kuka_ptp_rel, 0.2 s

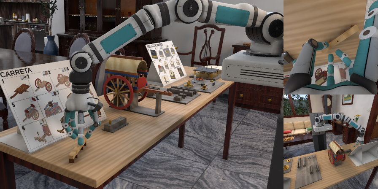R joints -46 74 48 5 56 21, 553 531 860, -3 7 -100, 93 37 0, 30, tips 0 -23 147, 113 -37 129, 14 19 147, -13 19 147, -107 -35 134. Torso joints 764. Base. Camera -82 1272 1276, 46 -85 -27, -88 -48 3

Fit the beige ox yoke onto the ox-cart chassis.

PTP_REL {A1 0.01, A2 1.21, A3 -1.03, A4 0.01, A5 -0.17, A6 -0.03}
GRIP(30.1)
